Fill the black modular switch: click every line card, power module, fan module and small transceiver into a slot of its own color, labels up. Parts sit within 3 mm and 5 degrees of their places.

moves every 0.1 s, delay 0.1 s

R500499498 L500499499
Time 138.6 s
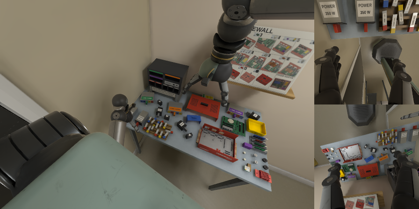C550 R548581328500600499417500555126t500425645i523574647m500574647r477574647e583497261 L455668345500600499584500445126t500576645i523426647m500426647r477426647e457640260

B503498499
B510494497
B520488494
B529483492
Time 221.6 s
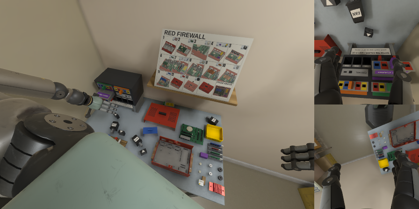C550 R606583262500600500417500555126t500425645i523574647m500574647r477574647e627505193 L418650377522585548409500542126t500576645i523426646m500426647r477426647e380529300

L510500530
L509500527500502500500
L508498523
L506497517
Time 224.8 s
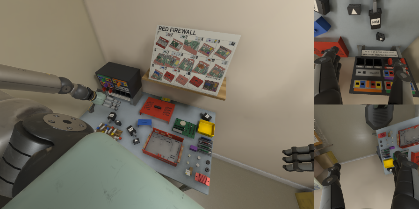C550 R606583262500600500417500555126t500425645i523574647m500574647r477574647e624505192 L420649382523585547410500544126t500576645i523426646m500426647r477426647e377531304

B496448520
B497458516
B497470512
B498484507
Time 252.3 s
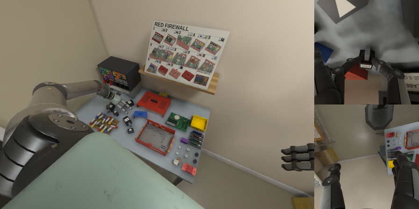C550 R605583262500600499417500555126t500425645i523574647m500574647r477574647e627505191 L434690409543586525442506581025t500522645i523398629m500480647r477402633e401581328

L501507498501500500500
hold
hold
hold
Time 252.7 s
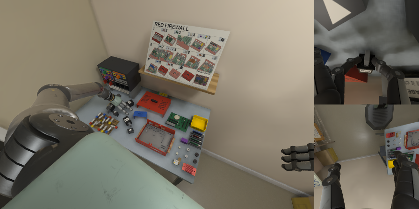C550 R605583262500600499417500555126t500425645i523574647m500574647r477574647e627505191 L434692409544586526442505581025t500522645i523398629m500480647r477402633e402583328

hold
L500499499t500499500m500502500r500496496
Lt500496500m500505500
hold
Lt500496500m500505500
Lt500496500m500505500
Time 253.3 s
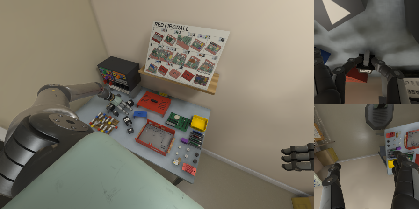C550 R605583262500600499417500555126t500425645i523574647m500574647r477574647e627505191 L434692409543586526442505581019t500519645i523398629m500483647r477402633e402583328

Lt500496500m500505500
Lt500496500m500505500
Lt500496500m500501500
Lt500496499m500507497r500496496
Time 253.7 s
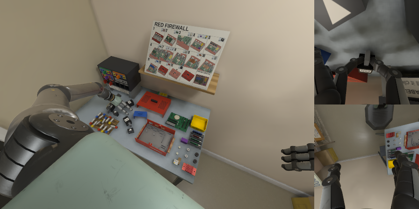C550 R605583262500600499417500555126t500425645i523574647m500574647r477574647e627505191 L434692409544586526442505581011t500516645i523398629m500488647r477402633e402583328

Lt500487494i500505504m500522489r500498499
Lt500479489i500506505m500534479r500501501
Lt500476487i500506505m500536477r500505503
Li500506505m500536477r500507505
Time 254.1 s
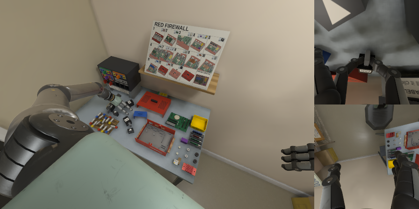C550 R605583262500600499417500555126t500425645i523574647m500574647r477574647e627505191 L434692409543586526442505581006t500514644i523401632m500490646r477401633e402583328

Li500506505r500506505
L500497498i500507505r500507504
L500487498i500507504r500507504
L500476498i500505503r500506504
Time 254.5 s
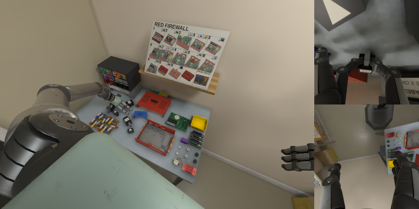C550 R605583262500600499417500555126t500425645i523574647m500574647r477574647e627505191 L434692409544586526442505581006t500513644i523407637m500490646r477409638e402583327

L500465499i500506504r500507504
L498458499500499500500i500507504r500507503
L491456501500496500500i500505503r500503502
L483460504500492500500i500502501r500503501
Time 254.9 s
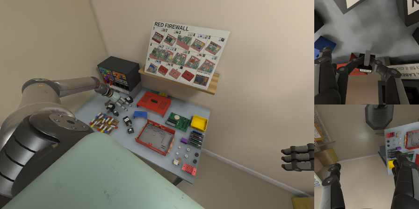C550 R605583262500600499417500555126t500425645i523574647m500574647r477574647e627505191 L434679409543586526441505581006t500513644i523415642m500490646r477418643e396573325

L474471508500487499500i500502501r500503501
L467482511500484499500r500502501
L464490512500483500500r500502501
L465493513501484500500
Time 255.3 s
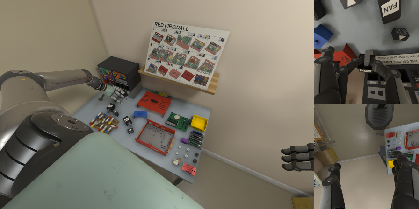C550 R605583262500600499417500555126t500425645i523574647m500574647r477574647e627505191 L423666413538586533428505569006t500513644i523418644m500490646r477421645e391564322

L466494512501484500500
L469495511501485500500
L479496512501488500500
L489496514500492500500
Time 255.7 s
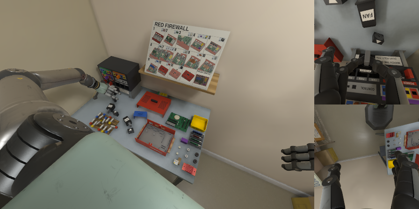C550 R605583262500600499417500555126t500425645i523574647m500574647r477574647e627505191 L408664419529586541414505550006t500513644i523419644m500490646r477422645e390563321

L498497514500496501500
L504499512
L505499509
L503498505
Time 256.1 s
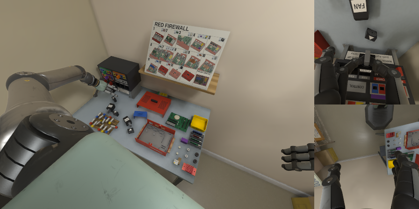C550 R606583262500600499417500555126t500425645i523574647m500574647r477574647e627505191 L406664425526586543410505543006t500513644i523419644m500490646r477422645e394568324

L502497501
L501497499
hold
hold
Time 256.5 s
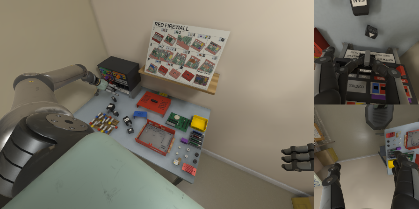C550 R605583262500600499417500555126t500425645i523574647m500574647r477574647e627505191 L407664427525586543410505543006t500513644i523419644m500490646r477422645e395569326

hold
hold
hold
hold
hold
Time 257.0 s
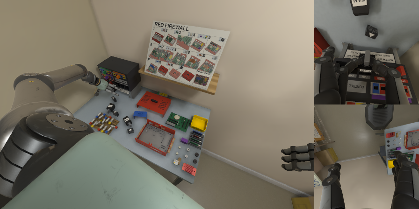C550 R605583262500600499417500555126t500425645i523574647m500574647r477574647e627505191 L407664427525586543410505543006t500513644i523419644m500490646r477422645e395569326

hold
L502498500501500499500
L503498502502501498500
L503499503502501498500
L503499505
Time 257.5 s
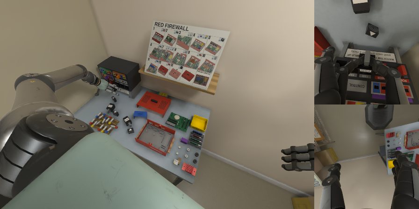C550 R605583262500600499417500555126t500425645i523574647m500574647r477574647e627505191 L407664428527585544411506544006t500513644i523419644m500490646r477422645e396570326

L504498506501500499500
L504498507
L506498509
L507498512
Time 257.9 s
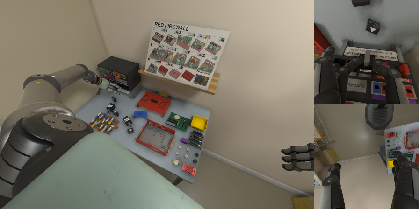C550 R605583262500600499417500555126t500425645i523574647m500574647r477574647e627505191 L409664431528585545411506544006t500513644i523419644m500490646r477422645e399572328

L508498513
L508498513
L505498508
hold
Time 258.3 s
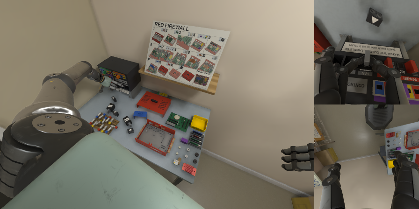C550 R605583262500600499417500555126t500425645i523574647m500574647r477574647e627505191 L412664438529585545411507545006t500513644i523419644m500490646r477422645e408576335

hold
hold
hold
hold
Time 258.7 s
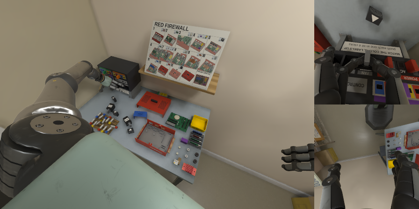C550 R605583261500600499417500555126t500425645i523574647m500574647r477574647e627505191 L412664438529585545411506544006t500513644i523419644m500490646r477422645e410576336

Lt500488495m500519491
Lt500501500m500501500
Lm500499500
hold
